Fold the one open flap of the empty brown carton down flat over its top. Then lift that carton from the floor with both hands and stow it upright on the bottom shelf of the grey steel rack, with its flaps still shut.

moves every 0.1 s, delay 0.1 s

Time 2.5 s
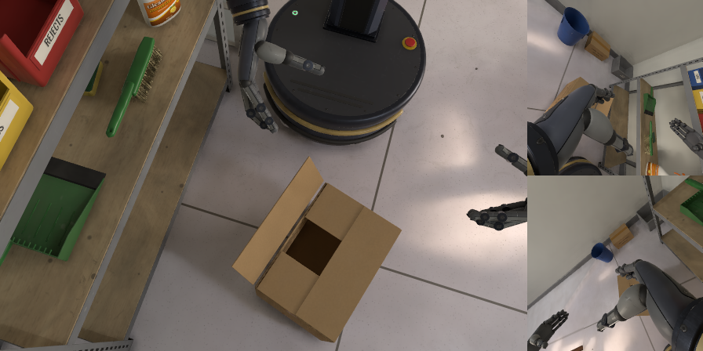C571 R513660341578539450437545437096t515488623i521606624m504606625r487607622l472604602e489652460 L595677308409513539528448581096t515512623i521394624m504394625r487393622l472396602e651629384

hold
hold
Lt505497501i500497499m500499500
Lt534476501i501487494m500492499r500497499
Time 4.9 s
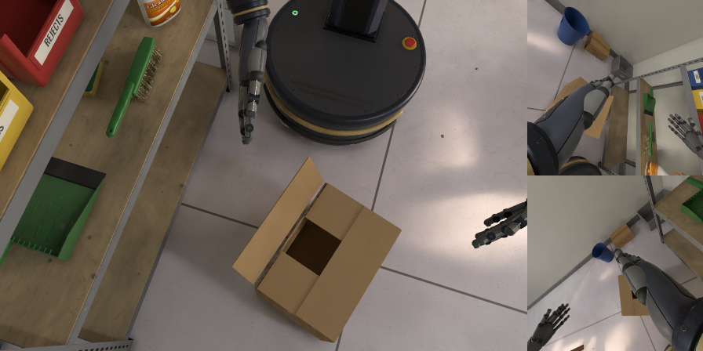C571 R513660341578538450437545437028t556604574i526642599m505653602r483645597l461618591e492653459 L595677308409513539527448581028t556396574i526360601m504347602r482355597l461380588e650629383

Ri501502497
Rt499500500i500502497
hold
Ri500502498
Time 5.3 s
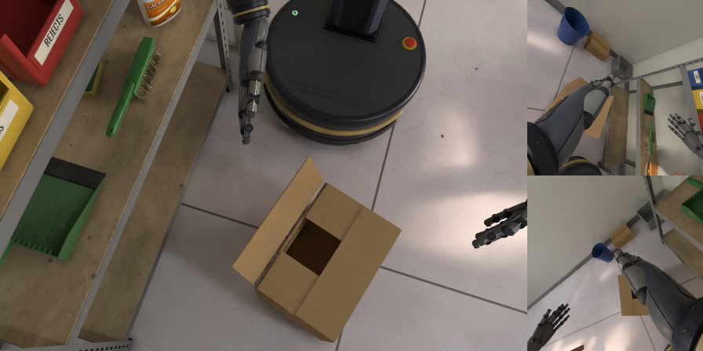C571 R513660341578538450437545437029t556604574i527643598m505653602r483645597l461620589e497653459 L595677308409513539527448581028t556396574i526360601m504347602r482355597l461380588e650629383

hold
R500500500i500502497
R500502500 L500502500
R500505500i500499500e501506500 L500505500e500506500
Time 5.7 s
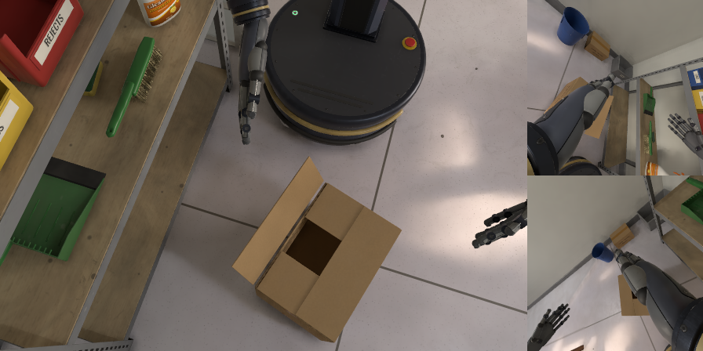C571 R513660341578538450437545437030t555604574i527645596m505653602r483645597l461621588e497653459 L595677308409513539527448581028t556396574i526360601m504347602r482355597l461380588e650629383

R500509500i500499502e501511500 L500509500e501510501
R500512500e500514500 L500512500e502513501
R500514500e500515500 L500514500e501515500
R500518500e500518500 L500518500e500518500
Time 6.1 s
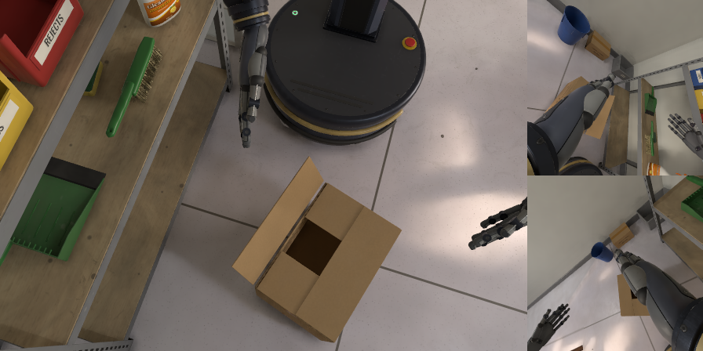C571 R513665341578538450437545437030t555604574i527644597m505653602r483645597l461621588e497657459 L595682308409513539527448581028t556396574i526360601m504347602r482355597l461380588e650633383

R500521500e500520500 L500521500e499520500
R500524500e500521501 L500524500e498521499
R500526500e501521502 L500526500e496522498
R500524500e500521501 L500523500e498522499
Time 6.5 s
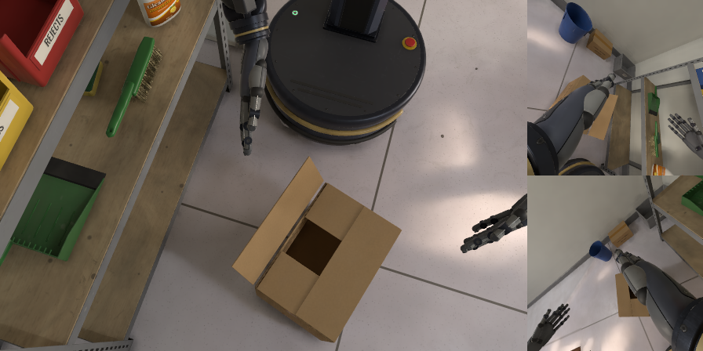C571 R513674341578538450437545437029t555604574i527644597m505653602r483645597l461621588e497665459 L595691308409513539527448581028t556396574i526360601m504347602r482355597l461380588e650641383

R500521500e500521500 L500521500e499521500
R499519500e500521500 L500520500e501521500
R500521500e500521500 L500522500e499521500
R500520500e500521500 L500520500e501521500
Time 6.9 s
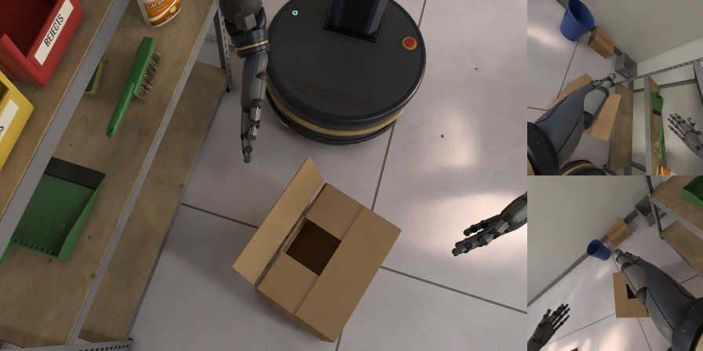C571 R513684341578538450437545437029t555604574i527644597m505653602r483645597l461621588e497674459 L595701308409513539527448581028t556396574i526360601m504347602r482355597l461380588e649650382

R500521500e500521500 L500520500e501521500
R500521500e500521500 L500521500e500521500
R500520501e500521500 L500521500e500521500
R500521500e500521500 L500521500e500521500
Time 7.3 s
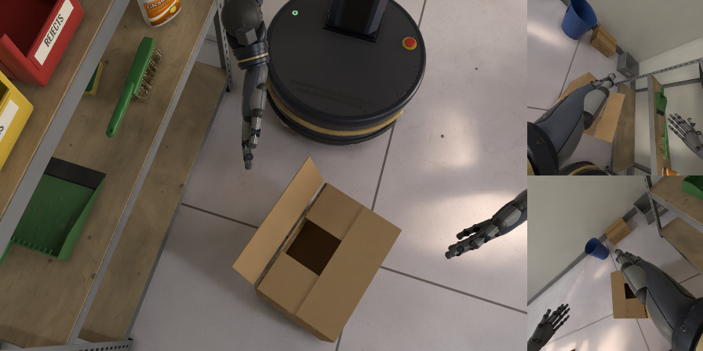C571 R513693341578538450437545437029t555604574i527644597m505653602r483645597l461621588e497684459 L595710308409513539527448581028t556396574i526360601m504347602r482355597l461380588e649659382

R500521500e500521500 L500520500e501521501
R500522500l500499501e500521500 L499521500e500521500
R499520500e500521500 L500521500e500521500
R500520500l499502497e500521500 L500520500e500521500
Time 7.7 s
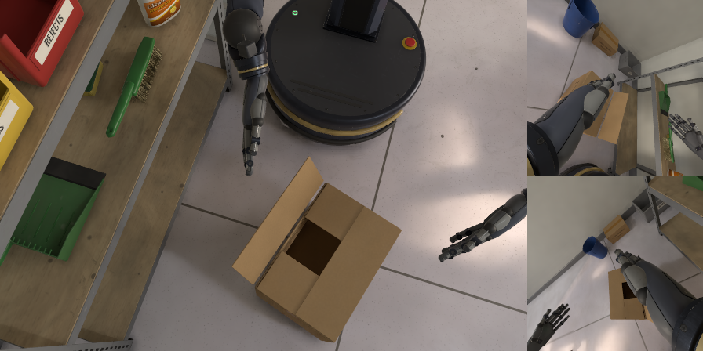C571 R513702341578538450437545437029t555604574i527644597m505653602r483645597l461620589e497693459 L595719308409513539527448581028t556396574i526360601m504347602r482355597l461380588e649668382

R500519500e500521500 L500520500e501521501
R500522500l499504495e500521500 L500522500e500522500
R500522500e500522500 L500522500e500522500
R500522500e500522501 L500522500e500522500
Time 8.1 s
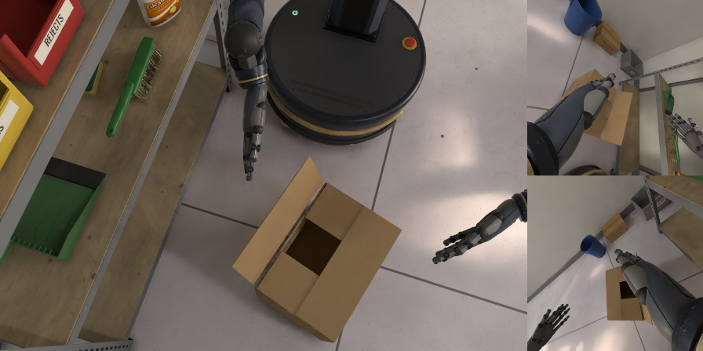C571 R513711341578538450437545437029t555604574i527644597m505653602r483645597l460620589e497702459 L595728308409513539527448581028t556396574i526360601m504347602r482355597l461380588e649677382

R500521501e500522500 L500521500e501522501
R500522501e500522500 L500522500e500522500
R500523500e500522500 L500523500e499522500
R500522500e500521500 L500521500e500522501
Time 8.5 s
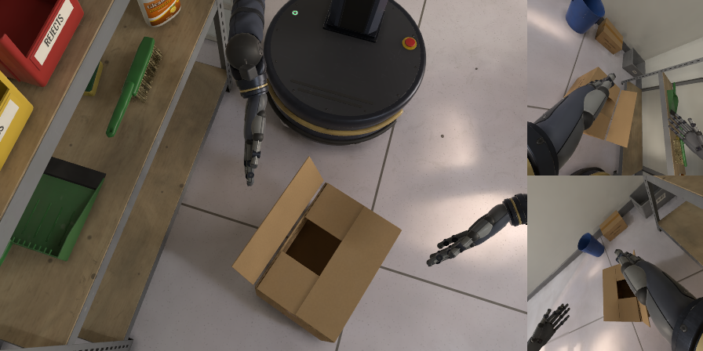C571 R513721341578538450437545437029t555604574i527644597m505653602r483645597l460620588e497711459 L595738308409513539527448581028t556396574i526360601m504347602r482355597l461380588e649687382

R500521500e500521500 L500521500e500521501
R500520500e500521500 L500520500e501521501
R500521500e500521500 L500521500e501521500
R500521500e500521500 L500521500e501521500
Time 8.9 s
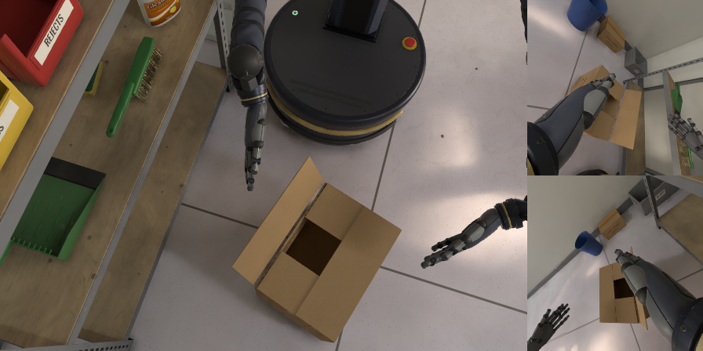C571 R513730341578538450437545437029t555604574i527644597m505653602r483645597l460621588e497720459 L595747308409513539527448581028t556396574i526360601m504347602r482355597l461380588e649696382

R500521500e500521500 L500521500e500521500
R500520500e500521500 L500520500e500521501
R500521500e500521500 L500521500e500521500
R500522500e500521500 L500522500e500522500
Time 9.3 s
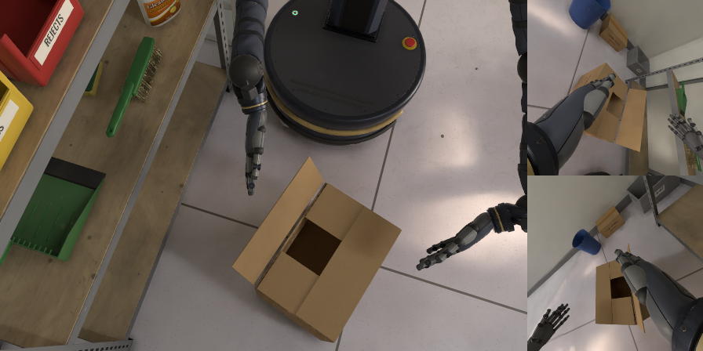C571 R513739341578538450437545437029t555604574i527644597m505653602r483645597l460621588e497730459 L595756308409513539527448581028t556396574i526360601m504347602r482355597l461380588e649705382

R500522500e500522500 L500522500e500522501
R500521500e500522500 L500521501e501522501
R500521500e500521500 L500522500e500521500
R500521500e500521500 L500521500e500521500
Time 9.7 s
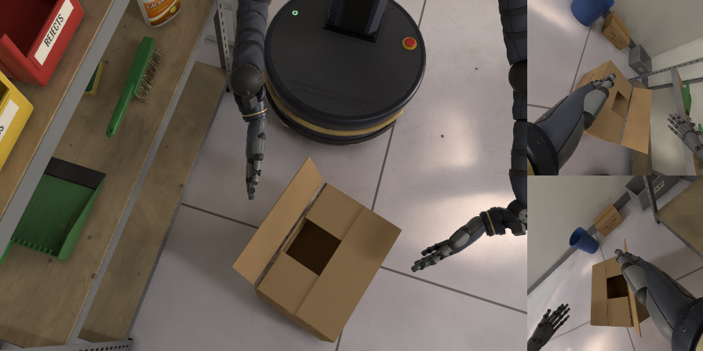C571 R513748341578538450437545437029t555604574i527644597m505653602r483645597l460621588e497739459 L595765308409513539527448581028t556396574i526360601m504347602r482355597l461380588e649715382

R500521500e500521500 L499520500e500521501
R500519500e500521500 L500519500e502521501
R500516500e500521499 L500516500e504521502
R500512500l500499500e500517499 L500512500e504517502
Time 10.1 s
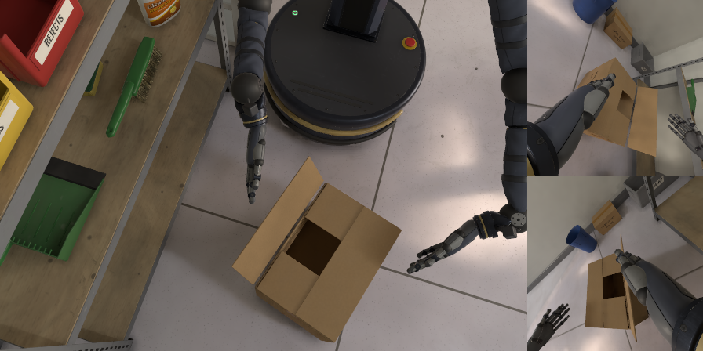C571 R513757341578538450437545437029t555604574i527644597m505653602r482645597l460621588e497748459 L595774308409513539527448581028t556396574i526360601m504347602r482355597l461380588e649724382

R500508500e500511499 L500509500e502511501
R500505500l500502497e500506500 L500506500e501506500
Le500502500
hold
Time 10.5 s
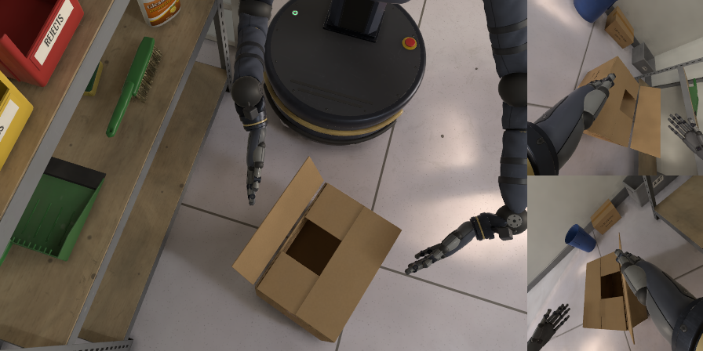C571 R513760341578538450437545437029t555604574i527644597m505653602r482645597l461619590e497754459 L595777308409513539527448581028t556396574i526360601m504347602r482355597l461380588e650729383

hold
R502514499e490498503
R504528497e481496505
R505538496e481496503 L500500500
R508540494e485497499
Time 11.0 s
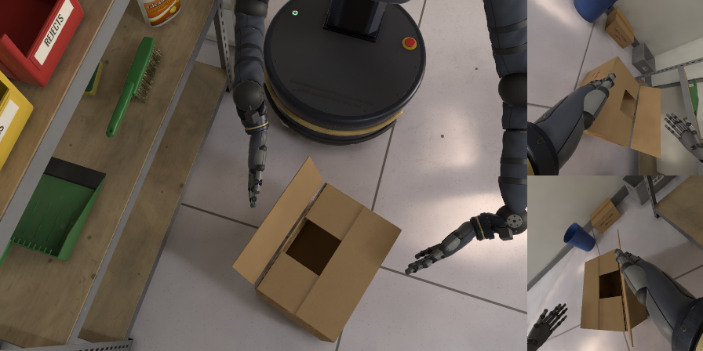C571 R514766340578538450437545437029t555604574i527644597m505653602r482645597l461620589e493753460 L595777308409513539527448581028t556396574i526360601m504347602r482355597l461380588e650729383

R517529489e495498490
R523513484e502498483
R517503489e503498487
R506501496i500498502e501499495
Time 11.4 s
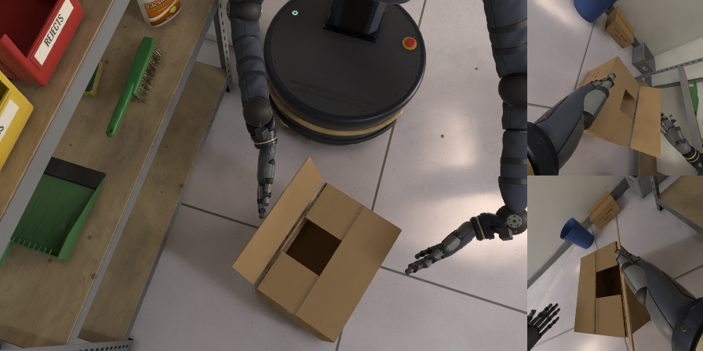C571 R521777336578538450437545436029t555604574i527644597m505653602r482645597l461620589e490752456 L595777308409513539527448581028t556396574i526360601m504347602r482355597l461380588e650729383

Ri500499500
hold
Ri500501499
Ri500501499
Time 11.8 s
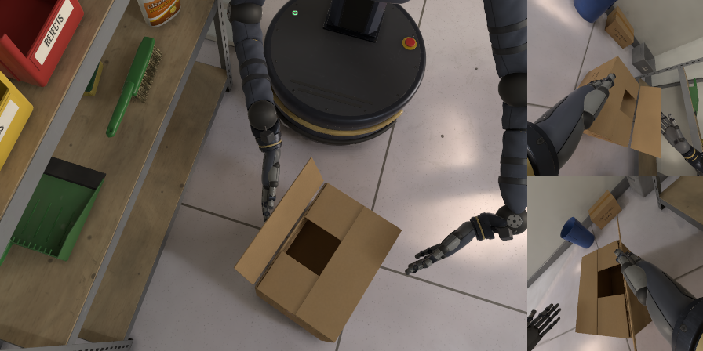C571 R522778335578538450437545437029t555604574i527642598m505653602r482645597l461620588e490751455 L595777308409513539527448581028t556396574i526360601m504347602r482355597l461380588e650729383

Re489497498
Re479493496
Re475491494
Re476490494
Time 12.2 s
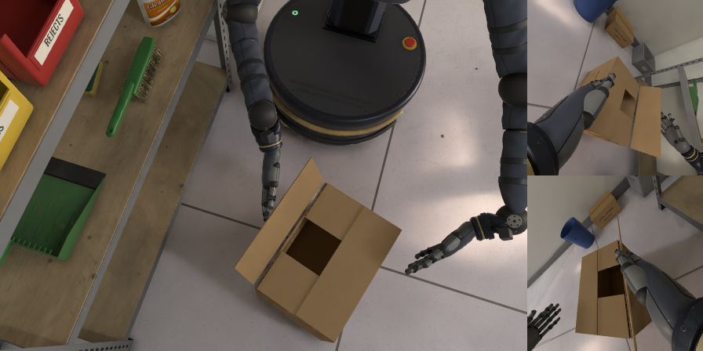C571 R522778334578538450437545437029t555604574i527643597m505653602r482645597l461621588e486750454 L595777308409513539527448581028t556396574i526360601m504347602r482355597l461380588e650729383

hold
R500501500
R500501500
hold
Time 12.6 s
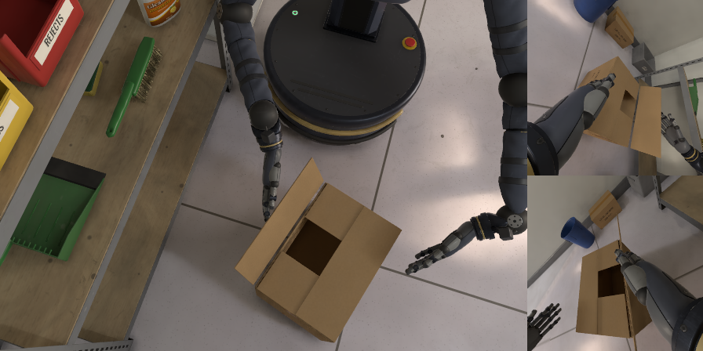C571 R523778334578538450437545437029t555604574i527643597m505653602r482645597l461621588e483749453 L595777308409513539527448581028t556396574i526360601m504347602r482355597l461380588e650729383

hold
hold
R513494492500499500500
R526489483500497501500
R532491479500494504500
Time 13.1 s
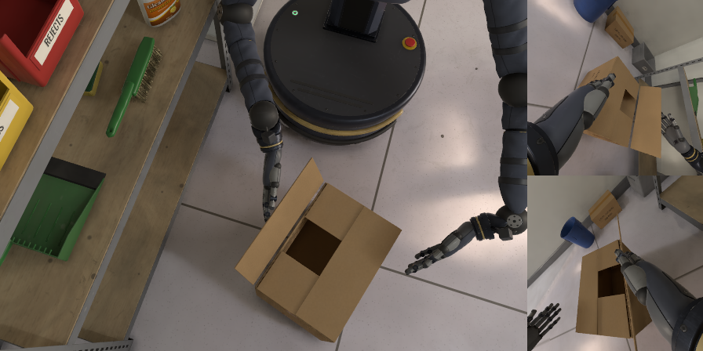C571 R524777333578538450437545436029t555604574i527644596m505653602r482645597l461621588e485749452 L595777308409513539527448581028t556396574i526360601m504347602r482355597l461380588e650729383

R531498482501490507500
R528503485501487509500
R524507488500486509500
R521511490500485509500l500499500e496485472
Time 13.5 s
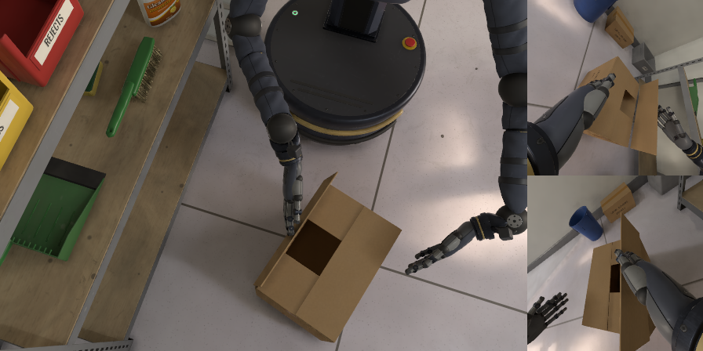C571 R538776326580546462443541429029t555604574i526644596m505653602r482645597l461621588e489747439 L595777308409513539527448581028t556396574i526360601m504347602r482355597l461380588e650729383

R519513490501485510500
R516514490501485510500l499502497
R516517491501485509500l499504495
R514520491500486509500
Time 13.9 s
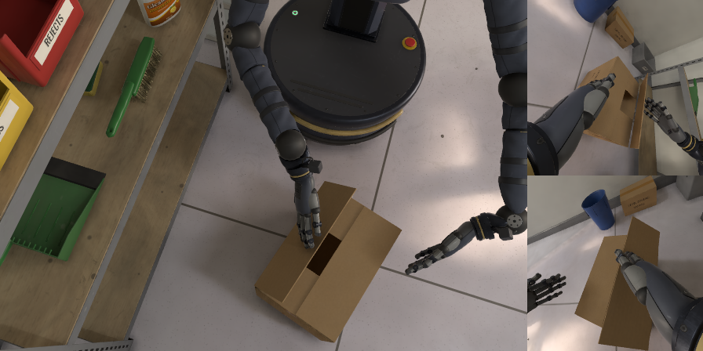C571 R546782322580557480455534417029t555604574i527644597m505653602r482645597l461618591e489740427 L595777308409513539527448581028t556396574i526360601m504347602r482355597l461380588e650729383

R513522491500488509500
R509522493500492506500
R505520496500496503500
R502517499500498502500
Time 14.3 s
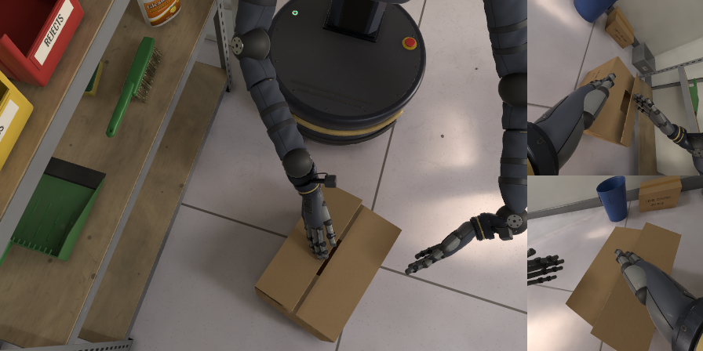C571 R551791319575566494467530411029t555604574i527644597m505653602r482645597l461620588e495734417 L595777308409513539527448581028t556396574i526360601m504347602r482355597l461380588e650729383

R501513500
R500509500
R499507500
R500505500
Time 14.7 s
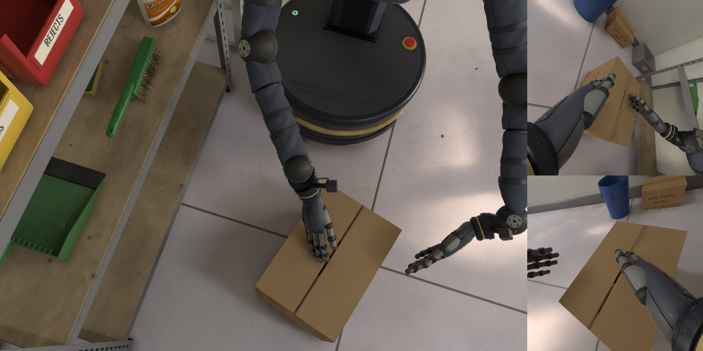C571 R552797318574567496468529410029t555604574i527644597m505653602r482645597l461620588e499734415 L595777308409513539527448581028t556396574i526360601m504347602r482355597l461380588e650729383

R500505500l498502496e499498497
Rl497503496e498497497
Rl497502496
Rl496502495
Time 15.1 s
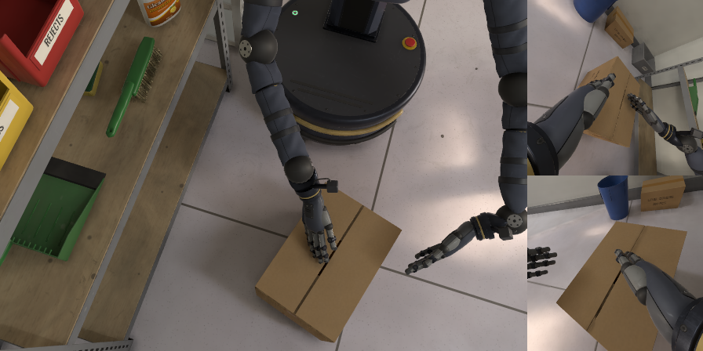C571 R552798318573568494467528410029t555604574i527644597m505653602r483645597l462621588e499733415 L595777308409513539527448581028t556396574i526360601m504347602r482355597l461380588e650729383

Rr498499501l496502495
Rl496502495
Rl495502495e495496496
Rl495502494e490491493
R499503502l495502494e489489491
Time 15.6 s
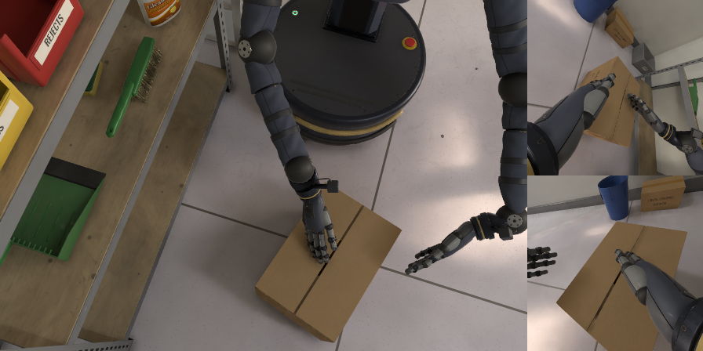C571 R552798318573568494467528410029t555604574i527644597m505653602r483645597l461622586e498732414 L595777308409513539527448581028t556396574i526360601m504347602r482355597l461380588e650729383

R499503502502500498500l496499497e491488491
Rr498498502l496500497e492488491
Rl496501498e493487491
Re493487491
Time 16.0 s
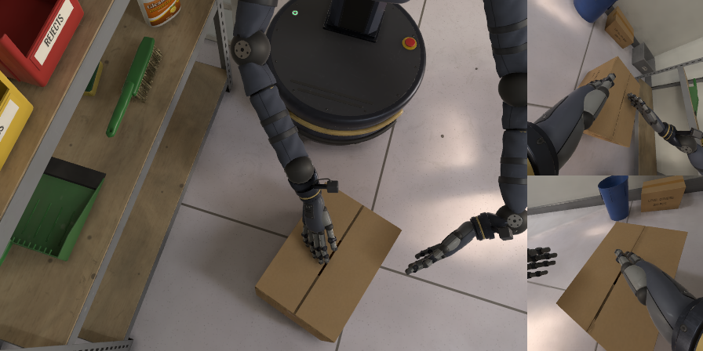C571 R552798318573568494467527410029t555604574i527644597m505653602r483645597l460623581e494727410 L595777308409513539527448581028t556396574i526360601m504347602r482355597l461380588e650729383

Rl497501500e495487491
Rr497498502e496487491
Rr497498502l499499502e497487491
Rr497498502e497488492
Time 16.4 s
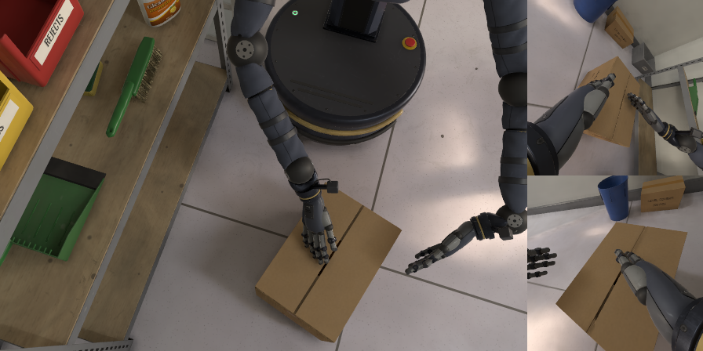C571 R552798317573568494467527410029t555604574i527644597m505653602r483645597l458625581e492721405 L595777308409513539527448581028t556396574i526360601m504347602r482355597l461380588e650729383

R499498505502503496500r497498502l499499502 L500499499
R500493508501506494500r496498502l499499502 L499498499
R501488510500509492500l499499502 L499497499
R500484508499512491500r498500500l502498503 L499496499499500501500
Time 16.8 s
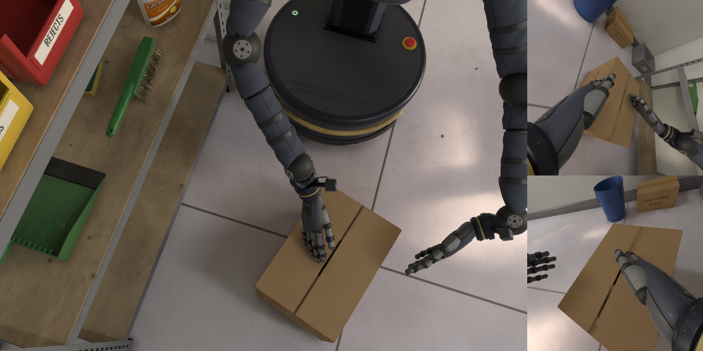C571 R551796318575565489463528412029t555604574i527644597m505653602r480643599l458624583e489718403 L595776308409513539528448581028t556396574i526360601m504347602r482355597l461380588e651729383

R496484505497513491500r502502498 L499495499
R494486504496514491500 L498495499
R492489504496515491500 L499495499499500500500
R491492505496515491500 L499495499
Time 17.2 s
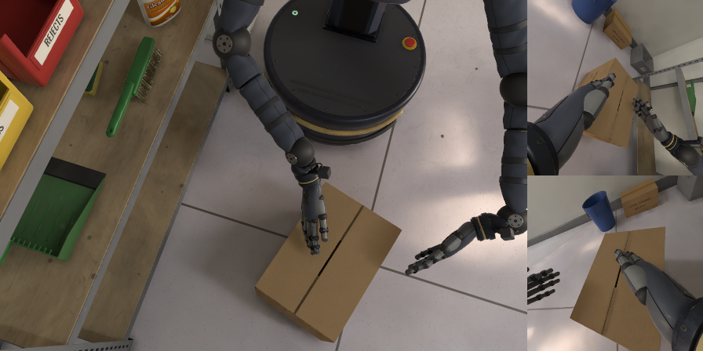C571 R550789320579554471449530419029t555604574i527644597m505653602r482644598l460623585e483730416 L594774307409512539528449581028t556396574i526360601m504347602r482355597l461380588e651729383

R490495506496515491500e508526531 L499495499
R490497506496515491500 L499495499499500501500
R489499506496515491500 L498495499
R488500507496515491500 L498496499
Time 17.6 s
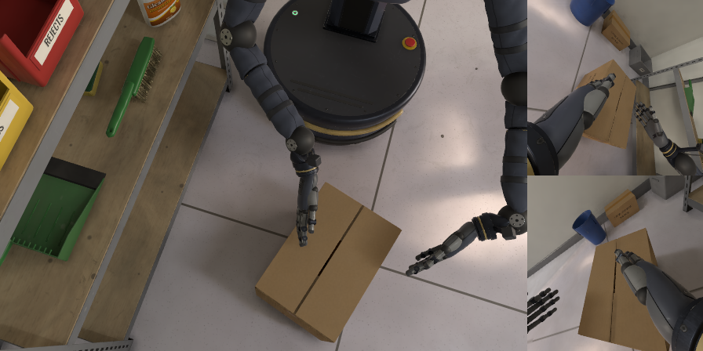C571 R545787321576542451437533430029t555604574i527644597m505653602r482644598l460623585e486741429 L594772307409512539528451582028t556396574i526360601m504347602r482355597l461380588e652728383

R487501507496515491500 L499495498
R487501507496515491500 L499495498499500501500
R487501507496515491500 L499495499
R487501507496515491500 L499495499
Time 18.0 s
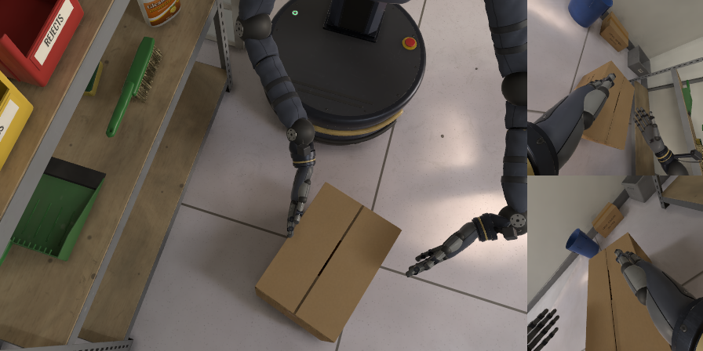C571 R539786324568530433427538443029t555604574i527644597m505653602r482644598l460623585e496749442 L593770306409512539529452583028t556396574i526360601m504347602r482355597l461380588e652728383

R487501507497514492500e531508521 L499495499
R489501506497512493500e524505516 L499496499499500500500
R493499504497509495500e516503509 L499498499
R497500502e508501504
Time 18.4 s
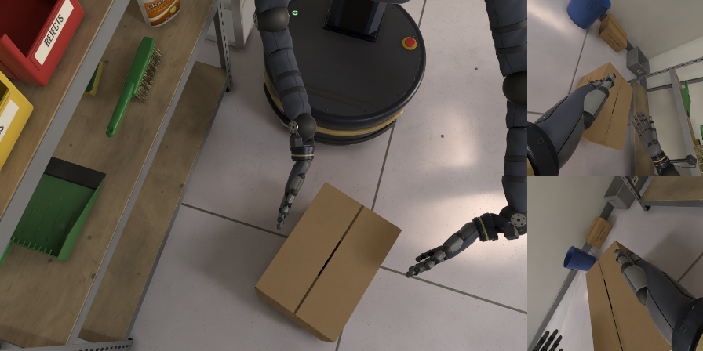C571 R534786326558521421422544454029t555604574i527644597m505653602r482644598l460623585e508753451 L593768306409512539529452583028t556396574i526360601m504347602r482355597l461380588e652728383

Re503500501
hold
hold
R500501500
R500505500e500505500 L500505501e501505501
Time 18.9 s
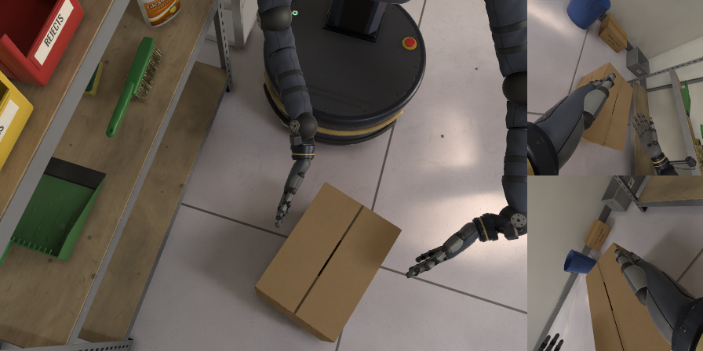C571 R533786326555518419421544457029t555604574i527644597m505653602r482644598l460623585e510754452 L593768306409512539529452583028t556396574i526360601m504347602r482355597l461380588e652728383

R500511500e499512500 L500512500e501512501
R501518500e499519500 L500518500e501519500
R500522500e501521500 L500522500e499522500
R500527500e504521499 L500527500e496523499
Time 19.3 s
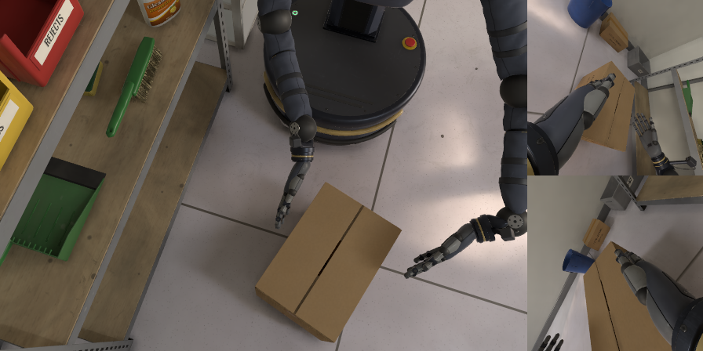C571 R533791326555518419422544457029t555604574i527644597m505653602r482644598l460623585e510758452 L593773306409512539529452583028t556396574i526360601m504347602r482355597l461380588e652732383

R500525500e503521499 L500526500e497522499
R500522500e501521500 L500522500e500521500
R500520500e500521500 L500519500e501521500
R500521500e500521500 L500520500e500521500
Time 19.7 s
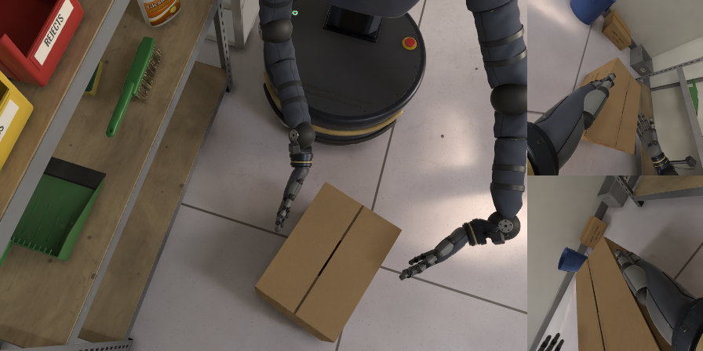C571 R533802326555518419422544457029t555604574i527644597m505653602r482644598l460623585e511767452 L593784306409512539529452583028t556396574i526360601m504347602r482355597l461380588e651742383

R500521500e500521500 L500521500e500521500
R500520500e500521500 L500521500e500521500
R500520500e499521500 L500520500e501521500
R500520500e499521500 L500520500e501521500
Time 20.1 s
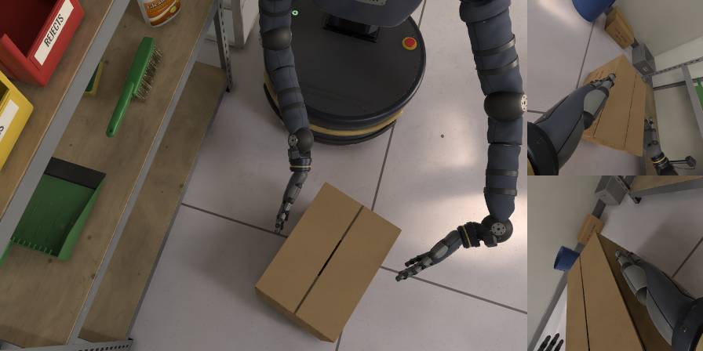C571 R533811326555518419422544457029t555604574i527644597m505653602r482644598l460623585e511776452 L593793306409512539529452583028t556396574i526360601m504347602r482355597l461380588e651751383

R499520500e499521500 L500520500e501521500
R500521500e500521500 L500521500e500521500
R500521500e500521500 L500521500e500521500
R500518500e498521500 L500518500e502521501
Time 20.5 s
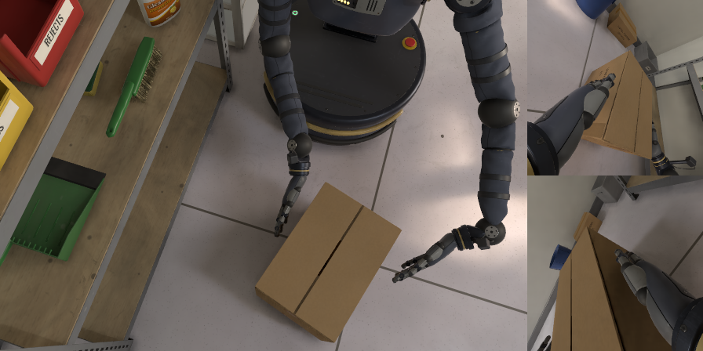C571 R533820326555518419421544457029t555604574i527644597m505653602r482644598l460623585e511785452 L593802306409512539529452583028t556396574i526360601m504347602r482355597l461380588e652760383

R500512500e496519500 L500512500e504517502
Re497510500 L500505500
hold
hold
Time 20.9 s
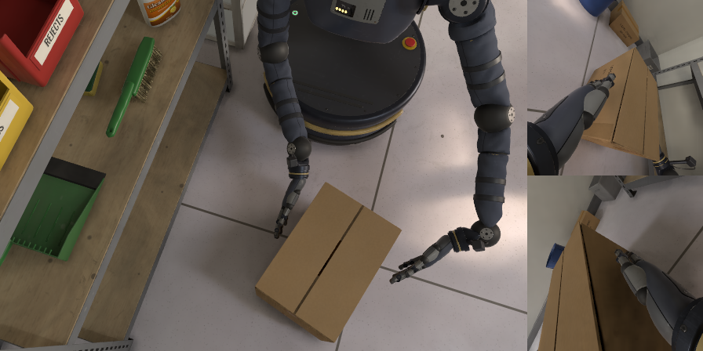C571 R533825326555518419422545457029t555604574i527644597m505653602r482644598l460623585e510793452 L593807306409512539529452583028t556396574i526360601m504347602r482355597l461380588e653767383

hold
hold
R508505497502500499500e501499493 L491506502
R516510494504500497500e501497486 L481512504
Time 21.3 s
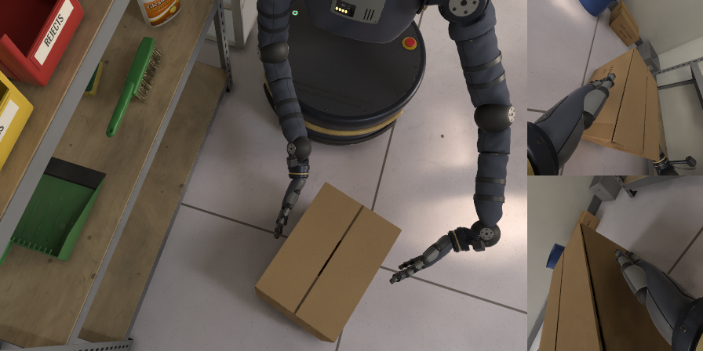C571 R533825326555519419422545457029t555604574i527644597m505653602r482644598l460623585e510792452 L592807306409512539529453583028t556396574i526360601m504347602r482355597l461380588e653767383

R520510491504500497500e503495482 L475512508
R520506489503500498500e505494481 L476508511
R519503489e505494481 L478504513
R518501490e503494482 L481502512
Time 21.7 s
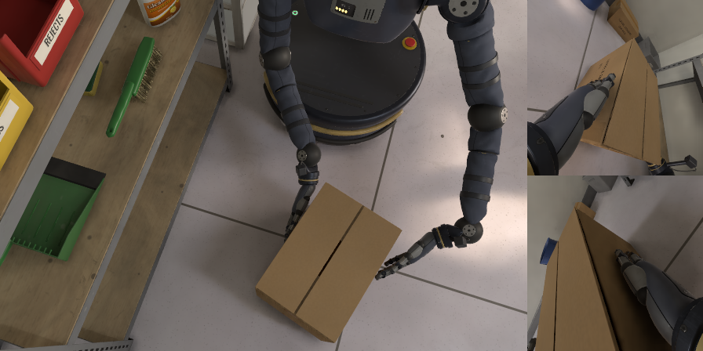C571 R541829322556521419423550460030t555604574i527644596m505654601r482645597l460623585e511791446 L582812310409512539529453583028t556396574i526359601m505347602r482355597l461380588e650770385

R515500491m499498502e502495485 L484500511
R514499492t499500500m498497504r500498502e502496488 L485501511i500500499m500502503
R514499494t499500502r499498503 L486501510m500504505r500503503
Ri499497504l500499502 L488501509502505503500i501502502m500506507l499499498
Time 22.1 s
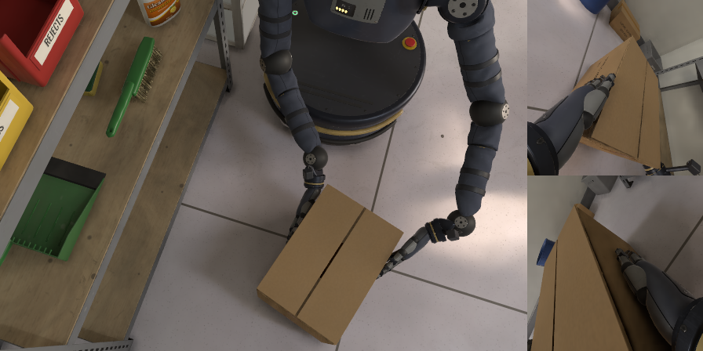C571 R543829320552523418421548463031t555605573i527646594m506656598r483647594l460624584e511789441 L580812311407515534524454585033t556396574i526353593m504342596r482352593l461378586e652771389

Rm497495506 Lm500507508l500502502
R512499495t499499503i499496505r499496505 Li501503503m500508509r501505507l499499498
R512498495i499495506l500498503 L489499509i501504503m500507508r501506507l499499498
R514490495t499498504i499494507m497494507l500497503e496497492 L488492509i501504504r501506508l499499497
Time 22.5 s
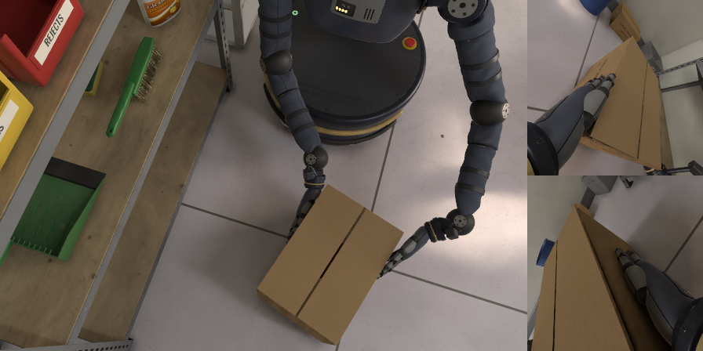C571 R543829319552523418421548463031t556605573i527646594m505656599r482647595l460624584e511789440 L579812311407515533523454586033t556396574i526353593m504342596r482352593l460377586e653772390

R514479495498497497500t500498503m497494507r499496505l501496504e488496490 L488481509503508504500i501504504l499500498
R512463497498499498500t501498503i499494507m498493507l501499501e483497493 L486467509502510504500i502504503m500508509l499500498
R509451501498500499500t501498503r501496504e486499499 L482457511502512504500i502504503m500508510r501508510l499500497
R502449509497502499500m500494506r501496504e490502507 L475456515502514504500i502503502m500509511r501509510l499499496
